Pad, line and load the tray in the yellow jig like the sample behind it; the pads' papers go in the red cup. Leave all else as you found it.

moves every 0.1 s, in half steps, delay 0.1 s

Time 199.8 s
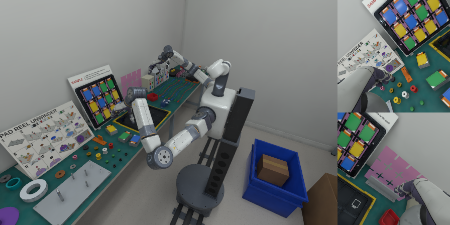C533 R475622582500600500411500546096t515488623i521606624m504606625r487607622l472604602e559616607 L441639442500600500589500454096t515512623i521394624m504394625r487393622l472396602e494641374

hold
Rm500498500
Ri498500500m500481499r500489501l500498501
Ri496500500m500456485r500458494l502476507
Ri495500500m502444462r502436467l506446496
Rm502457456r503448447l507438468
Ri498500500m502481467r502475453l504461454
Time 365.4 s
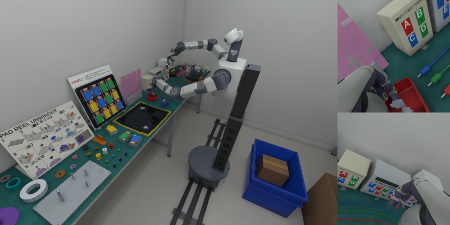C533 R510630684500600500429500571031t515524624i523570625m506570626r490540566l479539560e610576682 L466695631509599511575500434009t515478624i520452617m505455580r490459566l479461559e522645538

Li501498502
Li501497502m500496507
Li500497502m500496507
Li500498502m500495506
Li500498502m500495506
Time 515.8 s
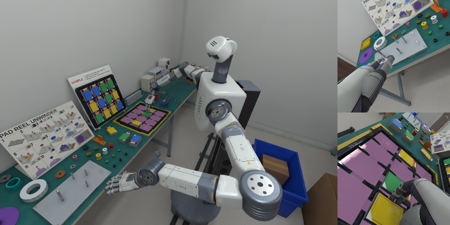C533 R466707573498600500454499411055t515512625i524581625m506582625r490541560l478540554e539610590 L465669351500600500597500475029t556396574i527356597m504347602r482355597l460376584e561599311

Rt500502500i500499500m500499500r500500499l500500499
R500500497t500499500i500501500m500501500r500499500l500499500
Rt500497500i500503500m500503500r500499501l500499501
Rt500495500i500504500m500505500l500500501
Rt500496500m500504500
Ri500502500
hold
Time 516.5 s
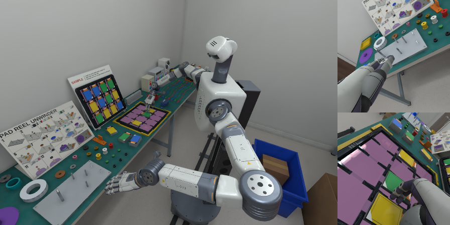C533 R466707573498600500454499411063t515508625i524585625m507586625r490540560l478540555e539610590 L465669351500600500597500475029t556396574i527356597m504347602r482355597l460376584e561599311

hold
R499496502t500498500
R499490502
R500480500t501497500
R501474498t500499500i500501500
R502470501r500500502l501500502
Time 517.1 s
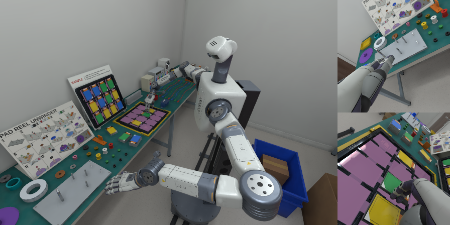C533 R466704573498600500454499411065t515506625i524586625m507587625r490540560l478540555e540610590 L465669351500600500597500475029t556396574i527356597m504347602r482355597l460376584e561599311

R498468496500502500500t500501500l501499503
R487466470500514500500r500499503
R474466438500530500500r500500502l501499503
R464476411500540500500r500500502l500500502
R461488398500546500500r500500502e484490498
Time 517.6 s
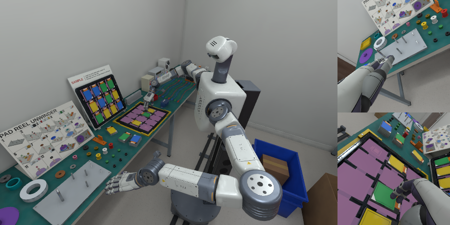C533 R463697566498600500443499418065t515507625i524587625m507587625r490540563l479539558e544607591 L465669351500600500597500476029t556396574i527356597m504347602r482355597l460376584e561599311

R462496401500546500500r500500502l500500501
R465498414500540500500
R471500426500536500500
R473500430500532500500
R473500430499532502500e464510488
